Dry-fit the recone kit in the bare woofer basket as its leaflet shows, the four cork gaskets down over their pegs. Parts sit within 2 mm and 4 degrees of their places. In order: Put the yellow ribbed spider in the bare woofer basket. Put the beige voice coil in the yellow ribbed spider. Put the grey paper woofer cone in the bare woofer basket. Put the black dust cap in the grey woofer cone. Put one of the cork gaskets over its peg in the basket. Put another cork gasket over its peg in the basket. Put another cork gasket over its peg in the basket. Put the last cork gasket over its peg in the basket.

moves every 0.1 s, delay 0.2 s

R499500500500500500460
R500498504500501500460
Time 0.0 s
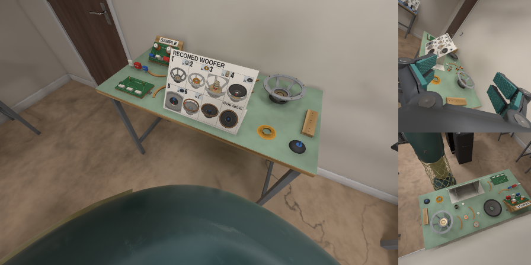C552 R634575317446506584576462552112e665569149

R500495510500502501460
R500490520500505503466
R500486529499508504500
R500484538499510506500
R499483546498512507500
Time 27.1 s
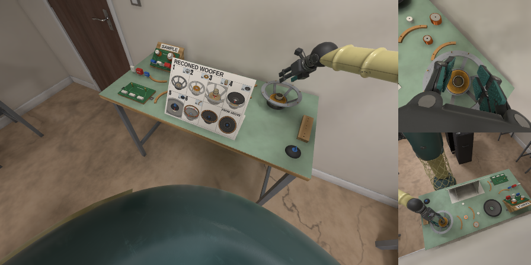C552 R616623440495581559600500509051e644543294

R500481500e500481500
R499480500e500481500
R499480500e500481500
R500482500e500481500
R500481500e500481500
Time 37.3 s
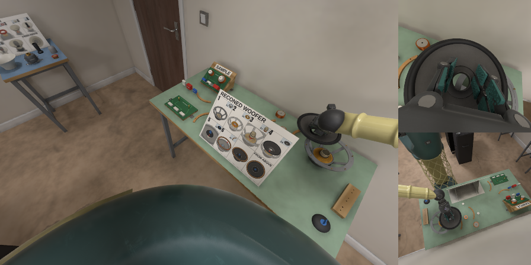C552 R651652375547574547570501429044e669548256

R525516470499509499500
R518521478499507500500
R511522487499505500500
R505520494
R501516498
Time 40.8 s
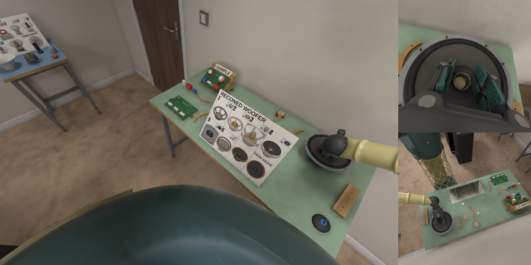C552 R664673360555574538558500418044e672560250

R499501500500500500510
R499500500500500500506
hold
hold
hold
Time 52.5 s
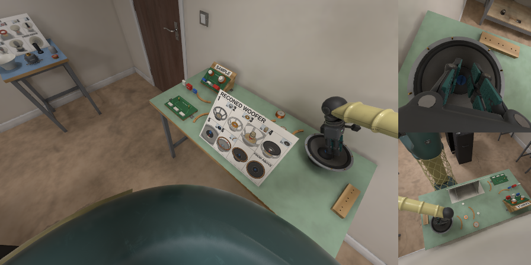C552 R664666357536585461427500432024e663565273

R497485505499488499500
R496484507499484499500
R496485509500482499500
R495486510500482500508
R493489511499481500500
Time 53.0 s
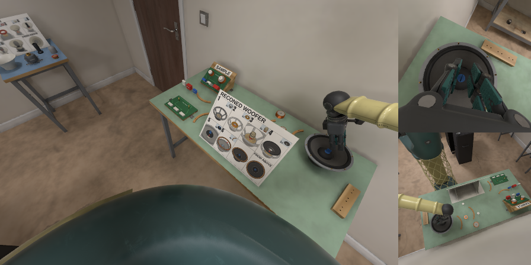C552 R663658359544584469442500418024e663559272

R491492513500481499500
R489497514500481498500
R488501515500481498500
R487503518500481499500e497502506
R485506520500481498500
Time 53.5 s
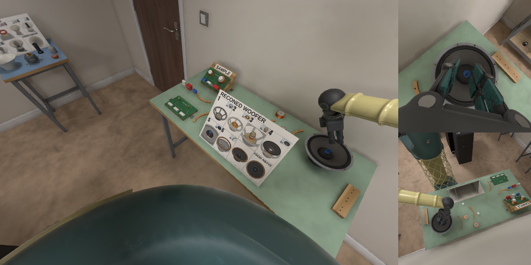C552 R659654366554583486475500403032e662554273

R484509523500481498500
R483510525500481498500
R483507527501481497500
R484505528501481497500
R486503528501481498500
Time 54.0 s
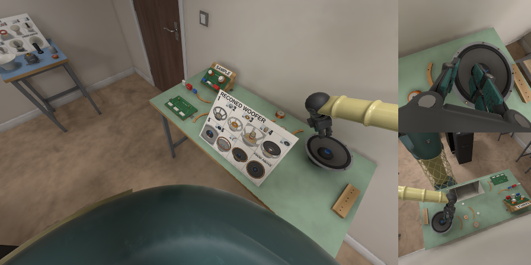C552 R651658379559581506511499401032e658555279

R489502527501481498500
R490505525501481498500
R492510521502481498500
R494517517502481499500
R495522514501482500500
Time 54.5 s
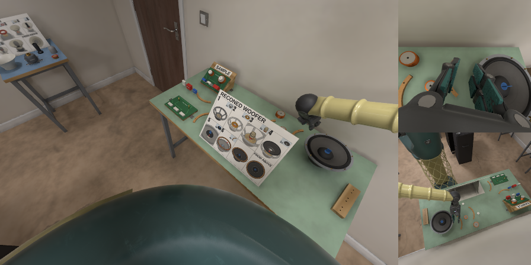C552 R644660394556578528545499411032e655556284

R496526510501483500500
R497527505501485500500
R498525502501488500500
R499521501501491500500
R499517500
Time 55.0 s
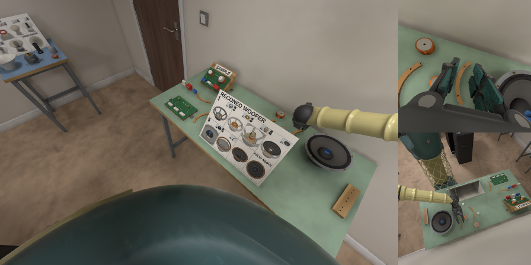C552 R642672399547577544569499428032e656562284

R500512499
R500507500
R500504500
hold
hold
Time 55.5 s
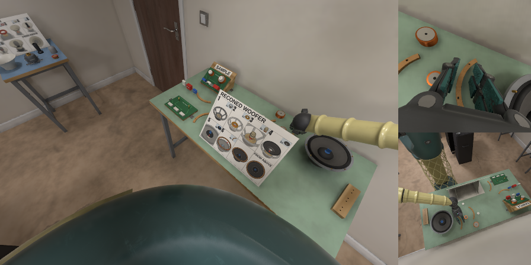C552 R642680400543576548574500433032e656566284

hold
R500506500
R500512500
R500515500500501500500
R500514500
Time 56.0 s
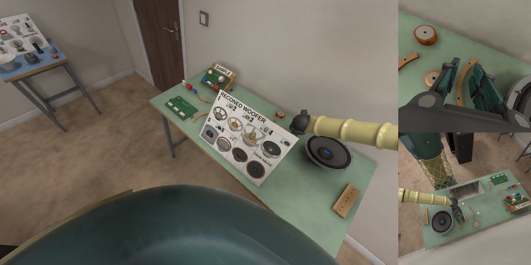C552 R642683400543577548574500433032e656569284

R499510500
R499506500
hold
hold
hold
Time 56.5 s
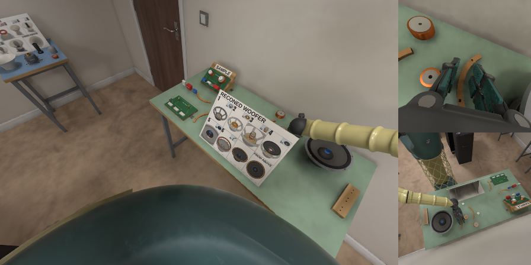C552 R642688400544576547574500432032e655572285

hold
R499499500500500500475
hold
R500500500
hold
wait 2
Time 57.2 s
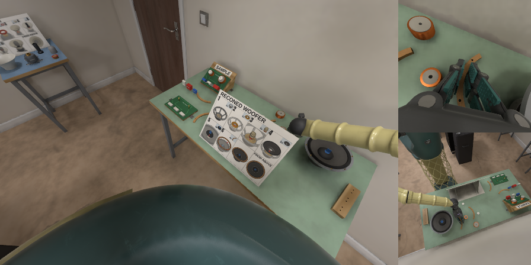C552 R642688400544576547574500433013e655572285

R499499500
R499494500500499500500
R497487500500496500500
R494479500500492500500
R492473500500488500500
R491468499500484501500
R490467497500482501500
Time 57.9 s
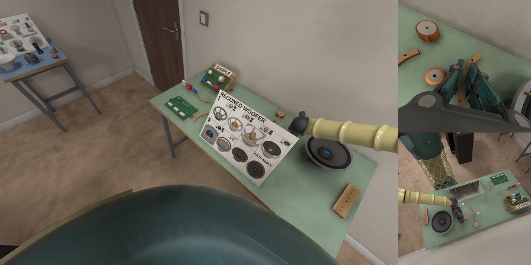C552 R640681400540576551579499439013e657565282

R490468493500482500500
R490469490500481500500
R492473486500481501500
R494476483500481501500
R496479478499481500500
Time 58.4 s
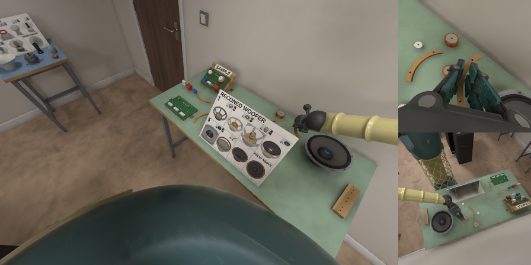C552 R634664396520576562595500469013e663550270

R497482475499481500500
R500485470500481501500
R503488466500481501500
R506489462499480500500
R509490460499481500500
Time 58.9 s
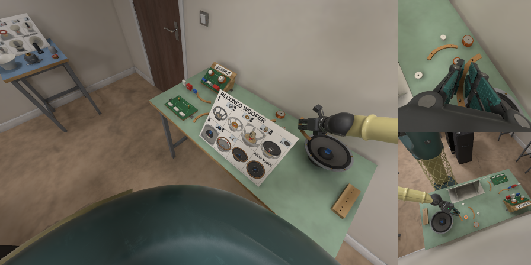C552 R633654382497576565600500504013e665533256

R513489459499481500500
R515489458499481500500
R518490459499481500500
R519494461498481500500
R519502465498482500500
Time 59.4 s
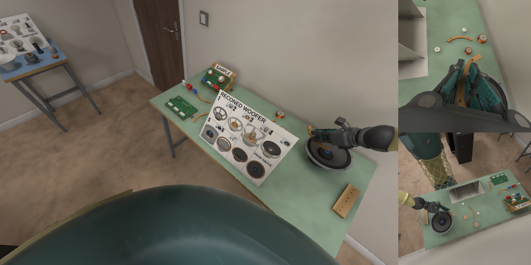C552 R639649360475576560592499539013e656508253

R516509469499482500500
R512516475499483500500
R509520481499486500500
R505520487500489500500
R502519491500492500500
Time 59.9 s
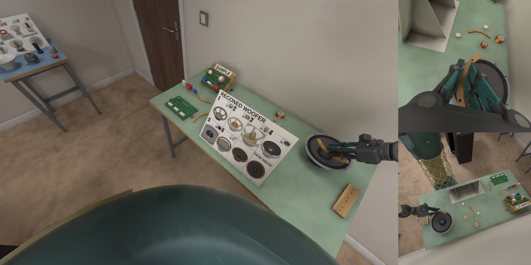C552 R647652344457576548574500567013e654507256

R501515495500496500500
R500511498
R500507500
R499504501
hold
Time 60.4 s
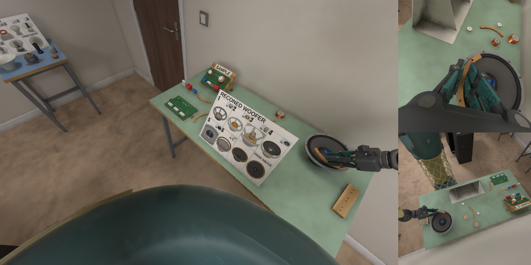C552 R648661340452576544567500574013e657514257

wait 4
R499499500
hold
hold
hold
R494501502500499500500
R489502503
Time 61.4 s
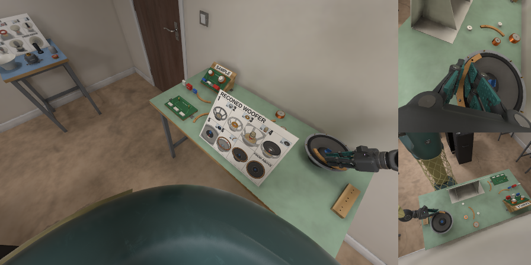C552 R648661340452576544567500574013e657514257

R488502503
R491502502
R495502501
R498502500
R499501500
